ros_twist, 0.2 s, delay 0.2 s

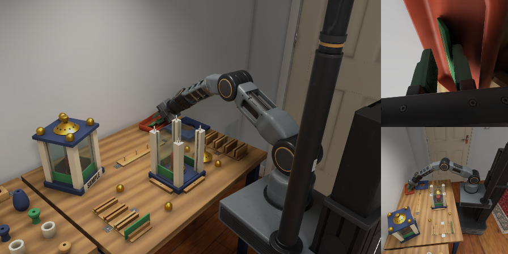R 772 39 815, 66 30 -69, -64 -27 -72, 24. Base. Camera -392 776 1516, 69 -55 -48, -61 -79 2

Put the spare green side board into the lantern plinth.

twist: {linear: {x: -0.044, y: -0.014, z: 0.105}, angular: {x: 0.00, y: 0.00, z: 0.00}}
gripper: {position: 0.024}
cmd_vel: {linear: {x: 0.000, y: 0.000}, angular: {z: 0.00}}
